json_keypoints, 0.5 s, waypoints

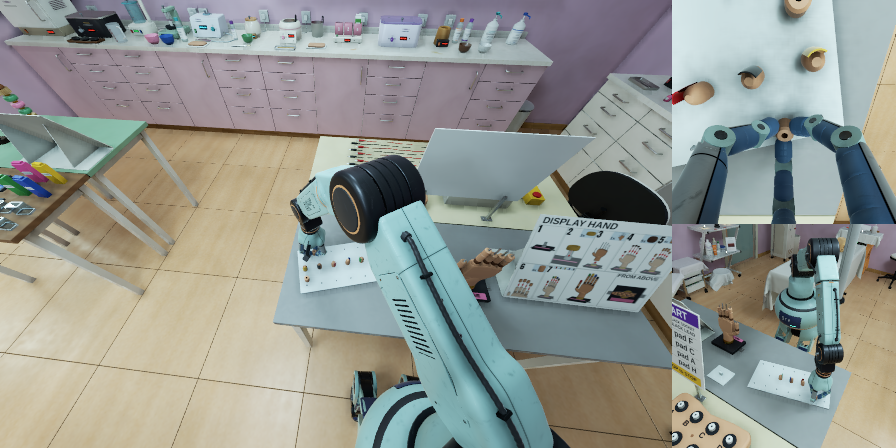R 449 332 32, 0 0 -100, 52 85 0, 12, tips 0 -14 146, 13 7 146, -12 6 146. Base. Camera 45 216 763, 59 5 -81, 9 -100 0
{"arm": {"points": [449.2, 332.1, 152.1, 440.6, 318.0, 32.1, 457.4, 345.5, 32.0], "thumb": [0.0, -14.0, 146.0], "index": [12.7, 7.2, 145.8], "middle": [-12.1, 6.4, 145.9]}, "base": [0.0, 0.0, 0.000]}

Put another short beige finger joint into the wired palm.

{"arm": {"points": [441.1, 286.3, 200.4, 437.5, 276.8, 80.4, 447.9, 294.1, 80.4], "thumb": [0.0, -6.2, 142.4], "index": [2.3, 0.7, 140.1], "middle": [-1.3, 0.5, 140.0]}, "base": [0.0, 0.1, 0.000]}
